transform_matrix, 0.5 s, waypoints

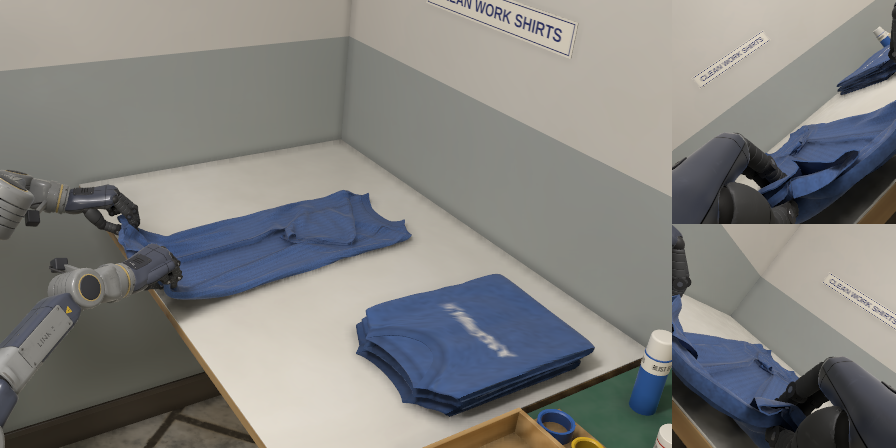R 475 -98 862, 56 24 -79, 73 30 61, 0, tips 19 41 123, 25 54 126, 5 47 123, -10 43 56, -22 42 51. L 480 116 863, 57 -23 -79, -74 29 -61, 0, tips 16 -43 122, 19 -58 126, 5 -55 125, -10 -43 56, -22 -42 51. Base. Camera -7 -1306 1692, 51 72 -47, 83 -55 7
right matrix: -0.381 0.733 0.563 0.475 0.925 0.300 0.236 -0.098 0.004 0.610 -0.792 0.862; gripper: 0.000; thumb: 0.019 0.041 0.123; index: 0.025 0.054 0.126; middle: 0.005 0.047 0.123; ring: -0.010 0.043 0.056; little: -0.022 0.042 0.051
left matrix: -0.371 -0.736 0.566 0.480 -0.929 0.293 -0.227 0.116 0.001 -0.610 -0.793 0.863; gripper: 0.000; thumb: 0.016 -0.043 0.122; index: 0.019 -0.058 0.126; middle: 0.005 -0.055 0.125; ring: -0.010 -0.043 0.056; little: -0.022 -0.042 0.051
base: 0.000 0.000 0.000

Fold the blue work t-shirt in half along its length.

right matrix: -0.382 0.769 0.512 0.506 0.924 0.295 0.245 -0.097 0.038 0.567 -0.823 0.888; thumb: 0.020 0.075 0.104; index: 0.018 0.032 0.116; middle: 0.005 0.034 0.115; ring: -0.010 0.042 0.056; little: -0.021 0.042 0.051
left matrix: -0.364 -0.772 0.521 0.511 -0.931 0.280 -0.237 0.118 0.037 -0.571 -0.820 0.889; thumb: 0.020 -0.074 0.105; index: 0.020 -0.036 0.116; middle: 0.005 -0.037 0.114; little: -0.021 -0.041 0.052
